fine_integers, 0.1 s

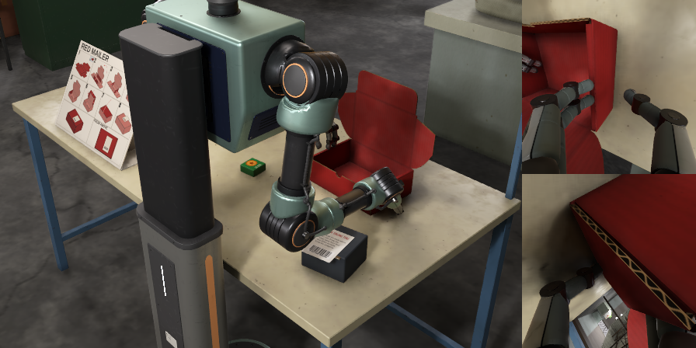R 486 -125 23, 66 40 -63, 8 81 59, 18, tips 0 -17 144, 12 22 145, -12 15 147. L 500 138 81, -2 -43 -90, 5 90 -43, 40, tips 0 29 145, 12 -28 147, -12 -28 146. Base. Camera -774 -1049 1048, 56 64 -52, 75 -66 -3
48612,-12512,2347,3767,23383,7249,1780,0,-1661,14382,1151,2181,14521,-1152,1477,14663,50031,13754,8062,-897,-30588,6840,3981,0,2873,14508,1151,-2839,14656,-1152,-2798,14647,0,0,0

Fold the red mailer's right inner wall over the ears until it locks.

48201,-12410,878,3419,23211,7490,280,0,-925,14113,1151,1350,14375,-1152,513,14309,50137,13766,7338,-794,-30591,6535,3617,0,2849,14437,1152,-2446,14575,-1152,-2503,14567,-12,6,-1
